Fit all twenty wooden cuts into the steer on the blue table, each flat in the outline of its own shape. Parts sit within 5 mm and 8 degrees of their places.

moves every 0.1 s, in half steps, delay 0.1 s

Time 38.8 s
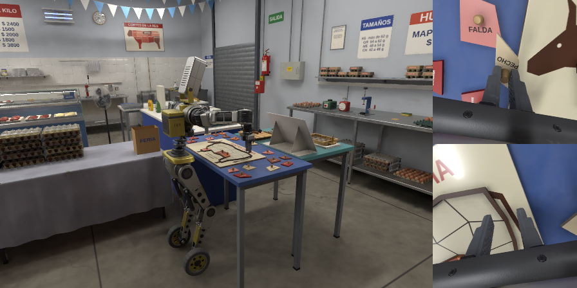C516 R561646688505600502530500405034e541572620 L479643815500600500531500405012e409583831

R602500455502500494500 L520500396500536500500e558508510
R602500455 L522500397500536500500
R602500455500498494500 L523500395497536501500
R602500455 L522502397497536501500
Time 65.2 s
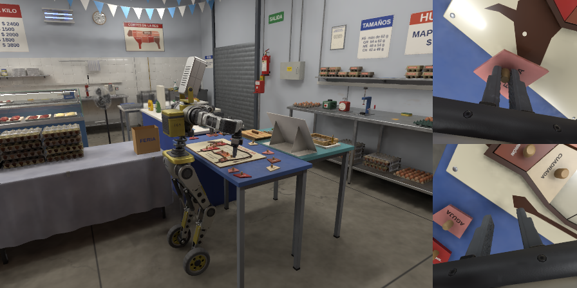C516 R530646664492600503523499597034e513579595 L490643813500600501445501416012e421583833

R519500389498498495500e388480468 L519500398498502499500
R519500389496498494500e399480479 L518500397498502499500
R517502388496498494500e406484486 L517500399500502500500
R517504393498498495500 L519500400500502500500
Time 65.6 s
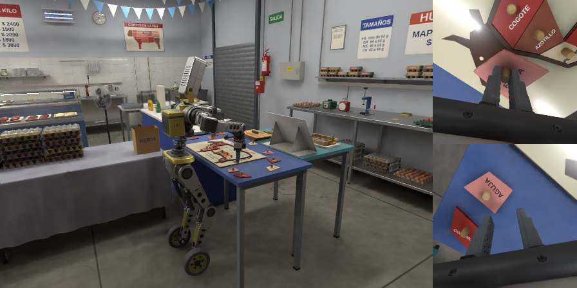C516 R534646637497600501521500598034e484574587 L494643788500600500444500417012e440583832

R517520410498500495500 L519500398500504500500
R512534432500500496500 L518500397
R507526462499498497500 L518500397498502499500
L518500397498502499500
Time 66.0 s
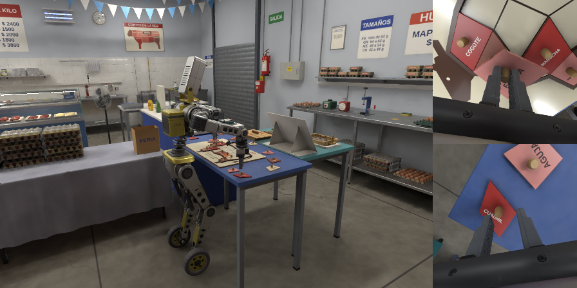C516 R536651619500600501521499598034e477572587 L498643766500600501442501418012e460586824

L519500398
L518502402500504500500
L514510417
L509522439
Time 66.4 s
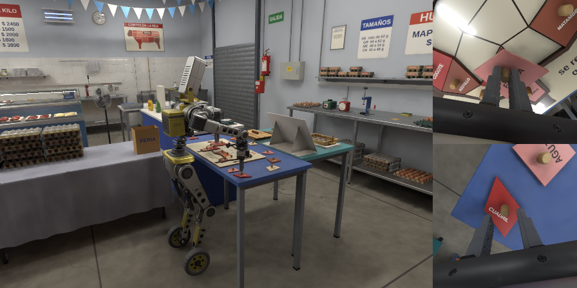C516 R537651619500600500520500598034e477572587 L501643747500600501441501419012e475588814

L505536467
L503544488
L500532500
hold
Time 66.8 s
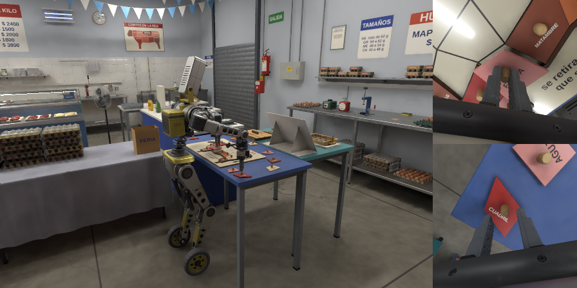C516 R537651619500600500520500598034e477572587 L502650738500600501441501420012e481592807

R500502500
L500500500
R500502500
R500514500 L500506500
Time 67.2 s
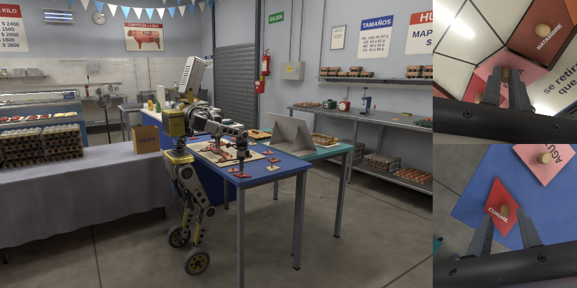C516 R537651619500600500520500598034e477572587 L502652738500600500441501420012e480593807

R500528500 L500512500
R500530500e509508499 L501514498497500501500e500502500
R500524500 L499512497
R499516502 L498508499
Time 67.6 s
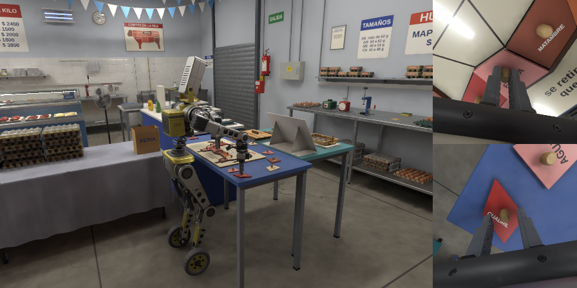C516 R536656619500600500520500598034e479572587 L502654738500600500440500420012e480594807

R500508500 L498506499
R500504500
hold
hold
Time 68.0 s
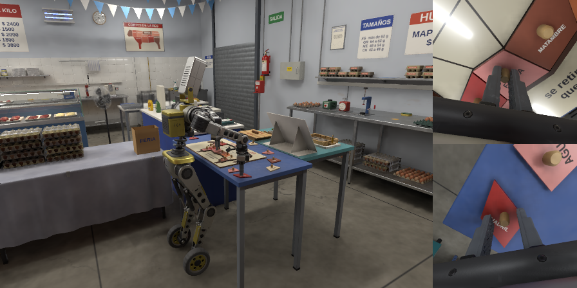C516 R537658619500600500520500598034e480573587 L502655738500600500441500420012e480594807

R500500500500502500466 L500500500500500500522
hold
hold
hold
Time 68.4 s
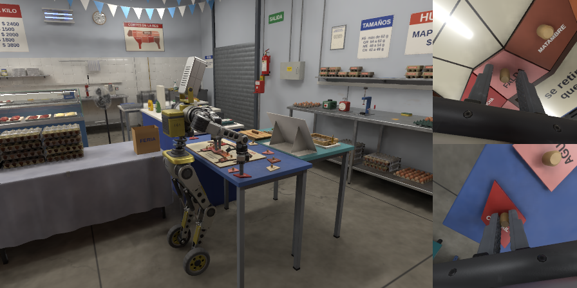C516 R536658619500600500521500598013e480573587 L502655738500600500441500420034e480594807

R500494500 L500496500
R500472500 L500476500
R501448503 L502454505
R502432516500508500500e483500500 L508454523
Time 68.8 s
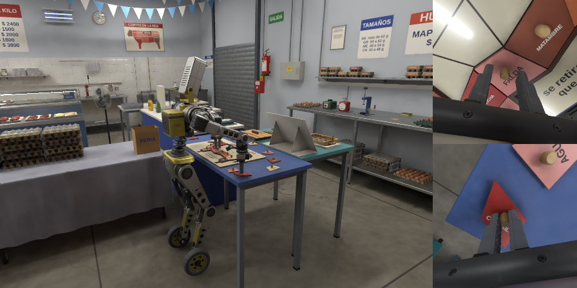C516 R537653619500600500521500598012e478572587 L502650738500600500441500420034e481592807

R506432533500516500500e500504500 L519470544501498498500
R511456554500526500500e527508498 L531486568499498497500
R514486568500534500500e552510499 L538496587497498497500
R514500572500538500500e569512506 L542500594497498497500
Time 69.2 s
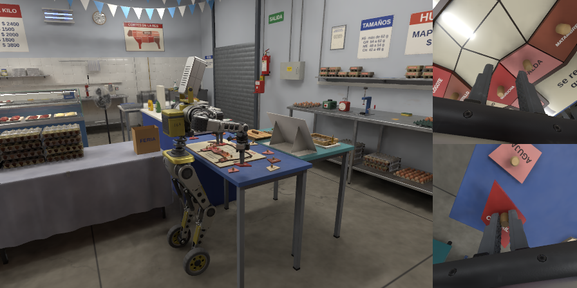C516 R538643628500600500535500594012e479573587 L507646749501600499441500419034e476588813

R514502572502538501500 L541500596497496497500
R514500572502538501500 L541498596
R514500572500538500500 L542500594500498496500
R514500572500538500500 L544502595500498496500
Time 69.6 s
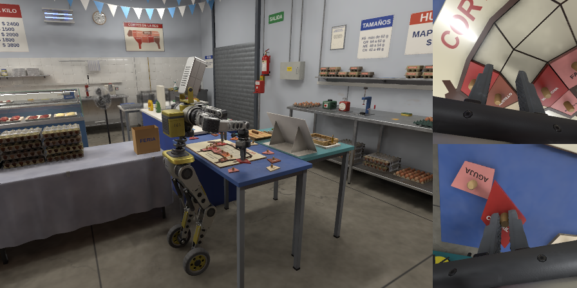C516 R541643643500600500559500580012e494575588 L516646770503600497443500418034e464587822

R514500572500538500500 L541500596497498497500
R514500572500538500500 L541500596497498497500
R514500572502538501500 L542500594500498496500
R514500572503538499500 L542500594500496496500
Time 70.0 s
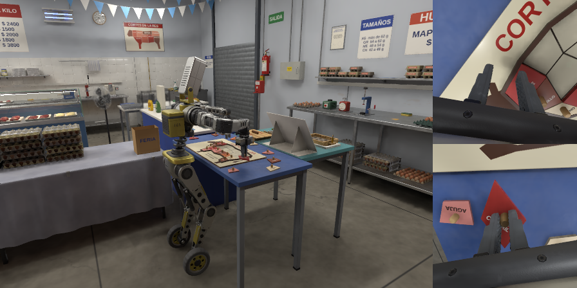C516 R544643659500600500579500561012e511579594 L525646790506600495444500417034e458587825

R514500572501538498500 L542500594498496495500
R514500572500538500500 L541500596
R514500572500538500500 L542500594499498497500
R514500572500536500500e561504557 L543498593500498496500
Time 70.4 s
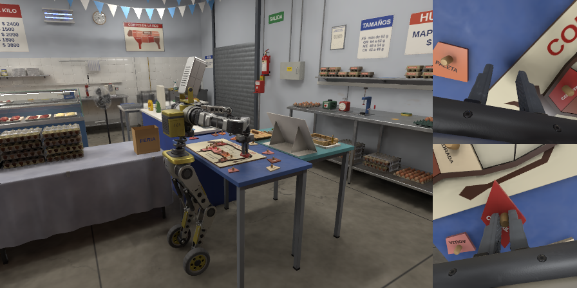C516 R548643676500600500594500533012e530583607 L535646813509599494446499416034e459587825

R515500571501536498500 L541502592500498496500
R514498572501538498500 L533518578500498496500
R514500572502538501500 L526534558499498497500
R514500572502538501500 L516528530
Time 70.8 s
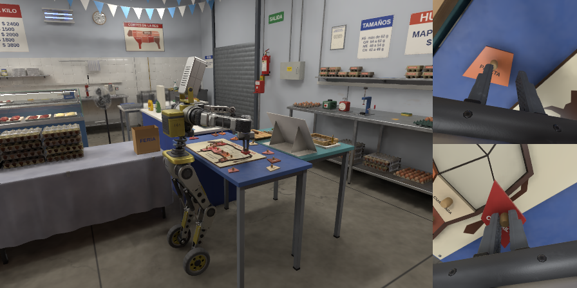C516 R551643690500600500600500510012e539583617 L542649828511599493447500415034e464588822

R513502570500536500500
R511510558500530500500 L500500500
R509522542500524500500
R504538523
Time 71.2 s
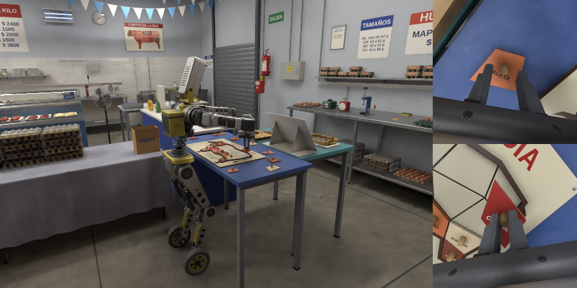C516 R553645703500600500599500486012e547586631 L543651831512599492447500415034e467589820

R501546507501504498500
R500530500
R500510500
hold
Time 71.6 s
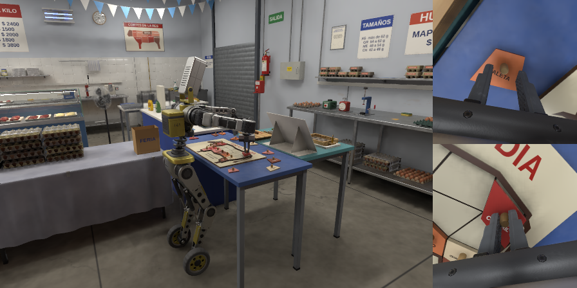C516 R554652705501600500598500482012e548589634 L543651831512599493447500415034e466589820

hold
R499506497 L500516500
R501514498499500502500 L502530501
R503516499 L502532501
R504514500 L501524498
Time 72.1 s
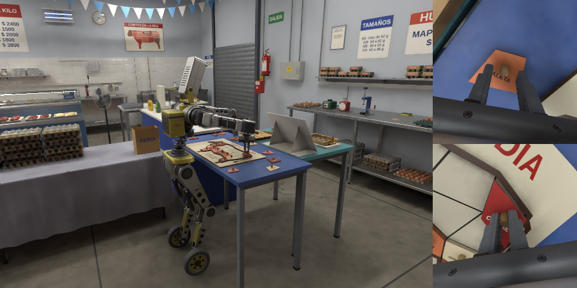C516 R554653705500600500598500482012e547590634 L543654831512599493448500415034e467591820

R503510499 L499516497
L500510500501500498500
hold
hold
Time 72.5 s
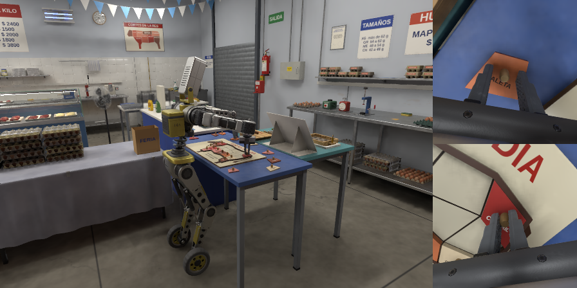C516 R554655705500600500598500482012e547590634 L543658831512599493447500415034e467593819

hold
R500500500500500500522 L500500500500500500466
hold
hold
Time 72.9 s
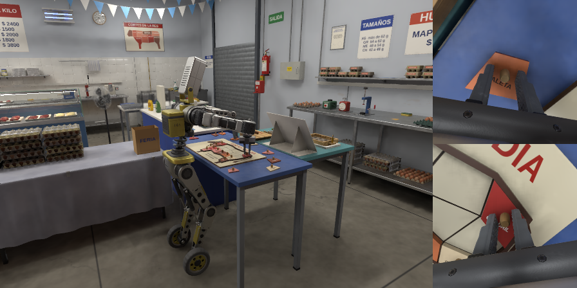C516 R554655705500600500598500482034e547590634 L543658831512599493447500415013e467593819

hold
R500486500 L500486500
R500462500 L500460500
R511452494 L495436491500496500500
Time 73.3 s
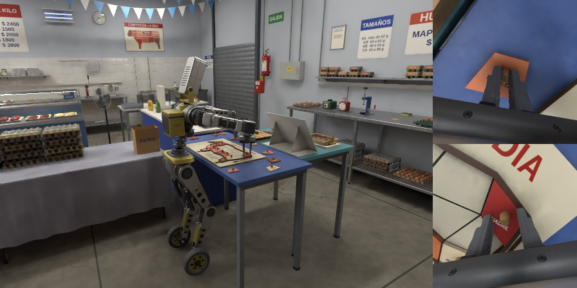C516 R554652705500600500598500482034e547589633 L543655831512599493447500415012e466591820

R533462483 L488426476500488500500
R559478470500502500500 L480440458499476502500
R583490460 L472472441499468502500
R596498454 L467494433499464502500e465492518
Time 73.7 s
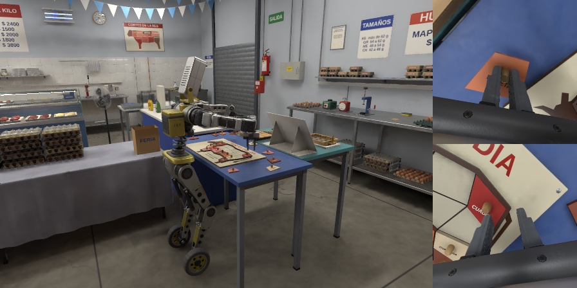C516 R563646700500600500598500481034e547587631 L540643824513599495458501409012e462586823

R599500452 L463502431498462499500e470494516
R600500450501502498500 L466500430498460499500e476492512
R599500452 L466500430500460500500
R589512456 L466500430499462502500
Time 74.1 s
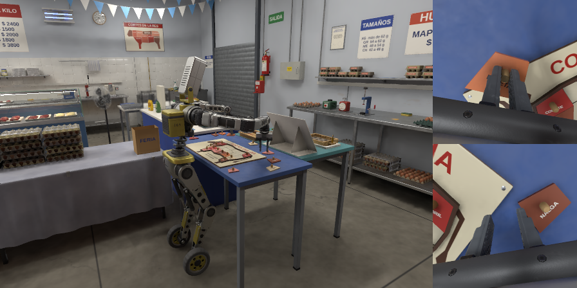C516 R587646688500600500598500480034e546586629 L532643808514599499489501401012e454584827

R572530466 L466502430497462501500
R546534477 L466502430497460501500
R521518491 L466500430500460500500
L464500429500460500500
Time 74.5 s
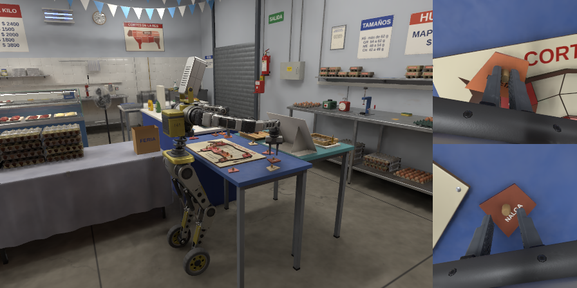C516 R597651683500600500598500480034e547587632 L525643795514599502514500401012e454585827

L464500429499462502500
L466500430499462502500
L468500429500460500500
L467500431500460500500
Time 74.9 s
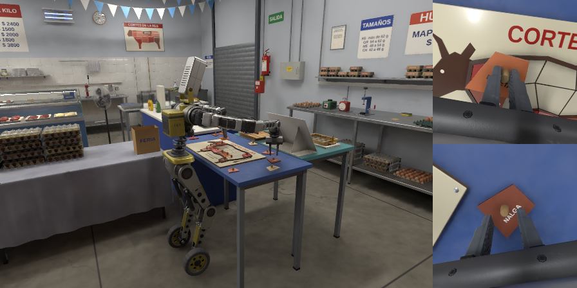C516 R598651683500600500598500480034e547588632 L517643778513599507545500411012e459586825

L466500430499462502500
L469506438499466502500
L475516449500472500500
L483530467498480499500
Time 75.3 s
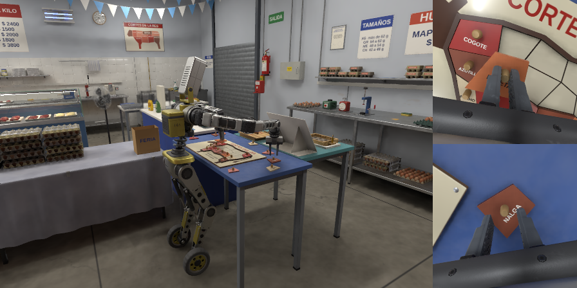C516 R598651683500600500598500480034e547588632 L510644765510599510565501424012e466589821

L491544486
L497540497e502512494
L500522500e501504498
L502504501
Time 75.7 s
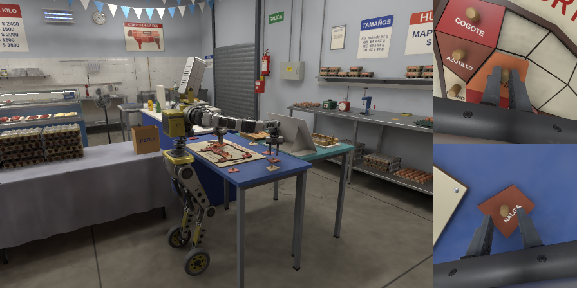C516 R598651683500600500598500480034e547588632 L509652763510599509568500427012e467592820

hold
R500500500
R500508500 L500502500
R500522500499502502500 L502508501
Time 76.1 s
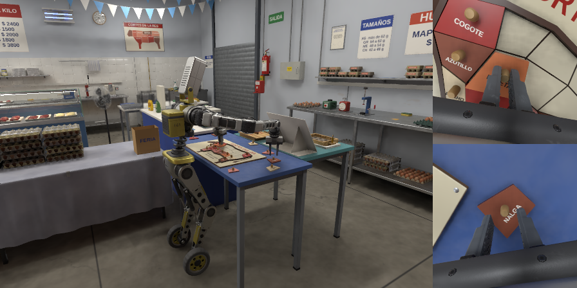C516 R598652683500600500598500480034e547588632 L509652763510599509568500427012e466592820

R500530500 L500514500502500501500
R500528500 L497516501
R500522500 L496512500
R499514502
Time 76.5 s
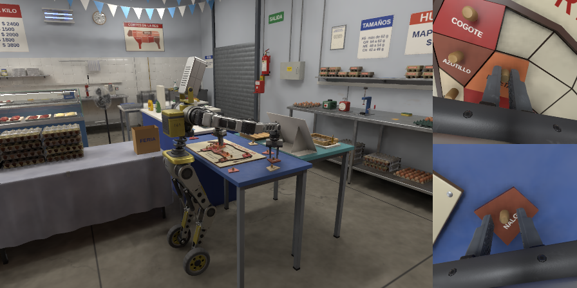C516 R598658683499600500598501479034e547590633 L509655763510599510568501427012e466594819

R500506500 L498502499
R500502500 L500502500
R500500500500500500466 L500502500500500500522
R500500500
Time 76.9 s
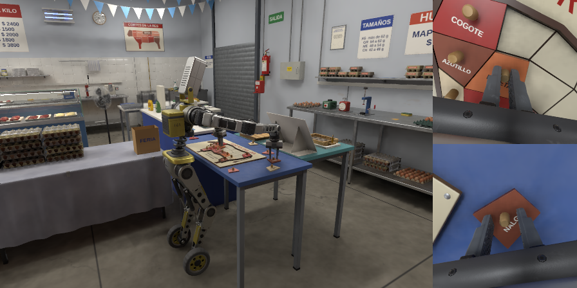C516 R598658683500600500598500479029e547591633 L509655763510599510568501427012e466594819

hold
hold
R500496500 L500496500
R500472500e501480496 L500474500
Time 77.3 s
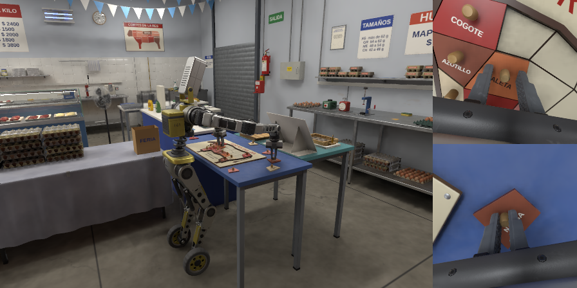C516 R598658683499600500598500479012e547591633 L508655763510599510568501427034e466594819

R497446501e499474491 L504452501
R476430506501508498500e497472481 L522454509501502498500
R450432512500518500500 L548470519503502497500
R423456519500526500500 L576486531504502495500
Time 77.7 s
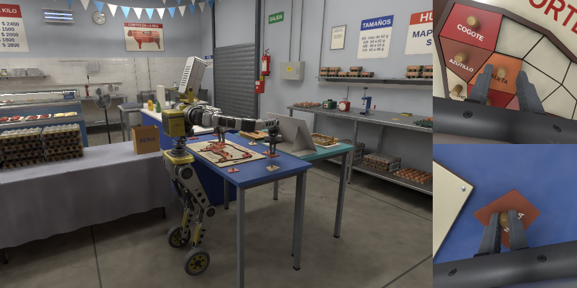C516 R594647684501600500597500475012e547586631 L512647764511599510568500426034e467590820

R404484524500534500500 L595494538505502493500
R393500524499538502500 L604498542507504492500
R393502526499538502500 L607498541508504490500
R393502526499538502500 L607500541508504490500
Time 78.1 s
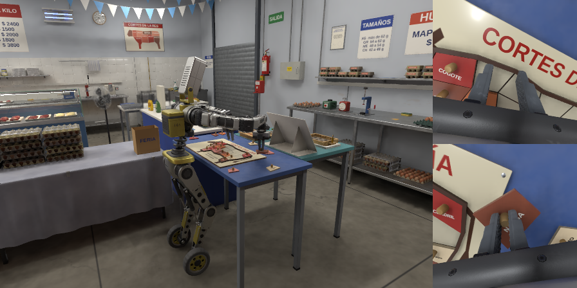C516 R574643689501600500588499452012e544584624 L532646772515598514566501425034e472588816

R393502526501538503500 L606500543506504491500
R392500528501538503500 L606500543506504491500
R396500527499536502500 L606498543506504490500
R413502523500530500500 L606498543508504490500
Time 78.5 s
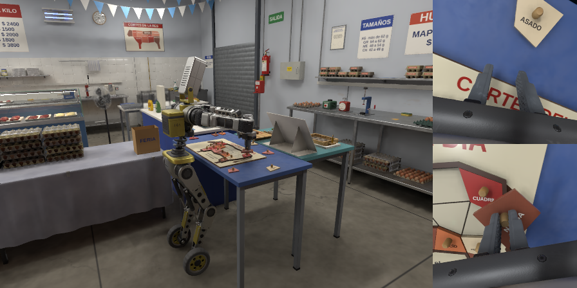C516 R551643695500600500571500430012e543585623 L554646781521596518564500423034e480588809

R435502517500530500500 L602502541508504490500
R464502509501552503500e505498509 L586518532506504491500
R486500503501580503500 L566534524505502493500
R498500499500594500500 L537528515
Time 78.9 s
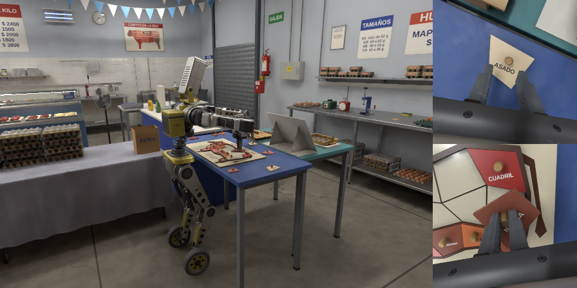C516 R540643698500600500537500407012e544586626 L575649789526594522562501422034e491589793

R501502498500594500500
R500510500500574500500
R500522500500548500500 L500502500501500498500
R500538500500524500500
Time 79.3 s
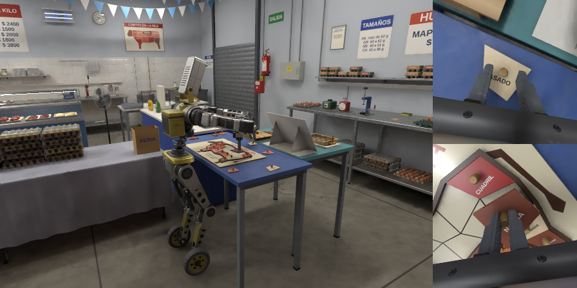C516 R540645698500600500487500401012e544587626 L577650790527594522562501422034e492590792

R500546500
R500532500
hold
hold
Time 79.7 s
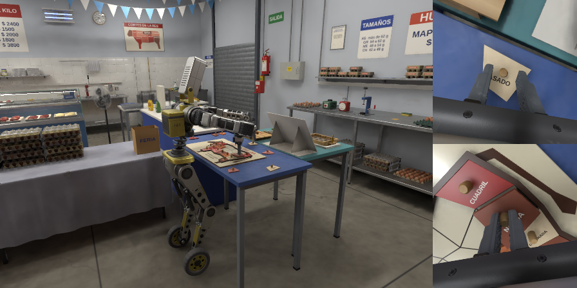C516 R540652698500600500480500402012e544590626 L577651790528593523562500422034e491590792

hold
R502506501 L500514500
R502512501 L500528500
R501514498 L501532498
R500514496 L501524498
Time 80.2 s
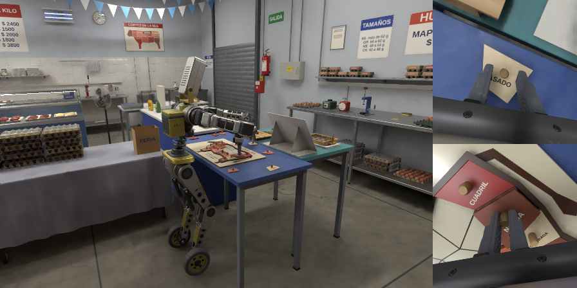C516 R540654698500600500480500402012e544591626 L577654790528593522562500422034e492593791

R500510496 L500516500
L499510502
R500502500
hold
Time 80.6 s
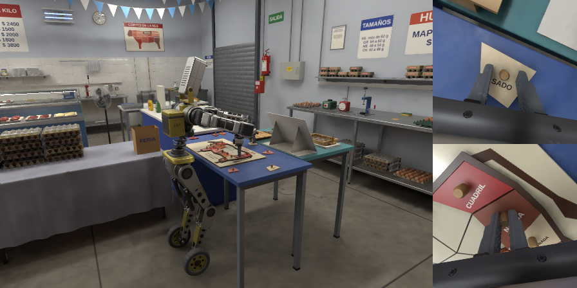C516 R540655697500600500480500402012e543591626 L577657789528593523562500422034e492594790

L500500500
R500500500500500500522 L500500500500502500466
hold
hold
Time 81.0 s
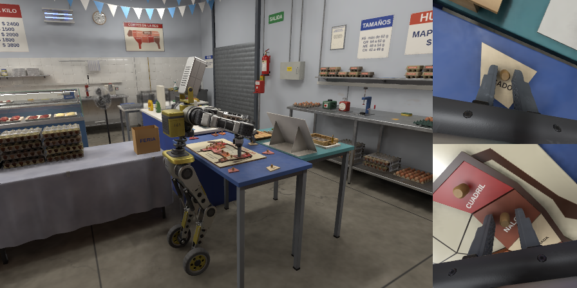C516 R540655697500600500480500402034e543591625 L577658790528593522562500421013e492594790

hold
R500496500 L500496500
R500476500 L500472500
R499454497 L497446497
R493454475499502502500 L480430485
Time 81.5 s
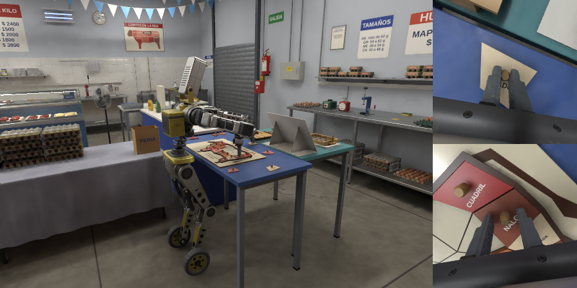C516 R540652697500600500480500402034e543590625 L577654790528593522562500421012e491591792

R486470449500506504500 L459432468500498500500
R480486421501508507500 L435456452
R475494402501508507500 L417484439e471484546
R472498392501508507500 L409500436
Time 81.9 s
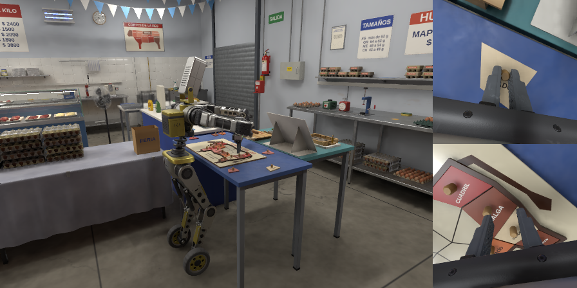C516 R537646684497600501476500403034e532585609 L566642782528593523562500422012e485585803

R472500392501510507500 L408502435
R472500392501510507500 L408502433
R474500393501510507500 L408502433
R472500392501508507500e367464449 L408502435499498502500
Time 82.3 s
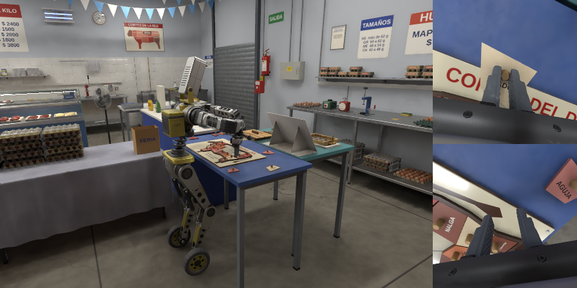C516 R531646664493600503470501405034e514579595 L550642770529593523562500422012e482585807

R473504394501508507500 L408504435
R479520412500508506500 L408504433
R484534433500506506500 L412504434
R492526462 L427514445
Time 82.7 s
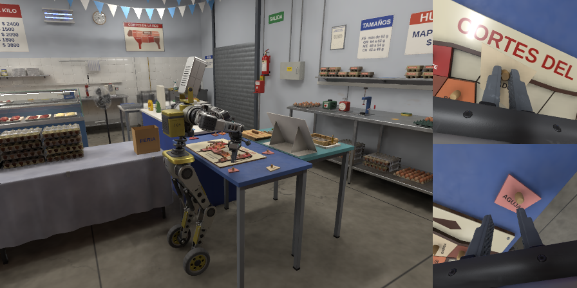C516 R526648643488599505464500407034e488571587 L530642756528593523563500422012e481586808

L445524459
L468538477e507518488
L489546491
L498534499
